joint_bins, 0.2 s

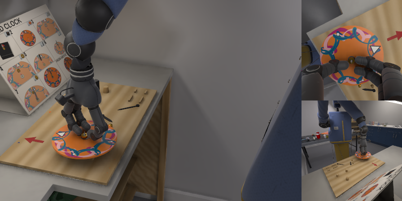R joints 132 -14 -132 106 -30 28 -151, 604 231 64, -1 0 -100, 100 -1 -1, 13, tips 0 -19 159, 15 18 160, -15 17 160. Torso joints 591. Base. Camera -61 734 631, 57 -66 -49, -75 -67 3

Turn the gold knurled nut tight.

125 130 131 128 123 126 122 6 128 130 128 128 126 128 128 126 128 129 128 128 128
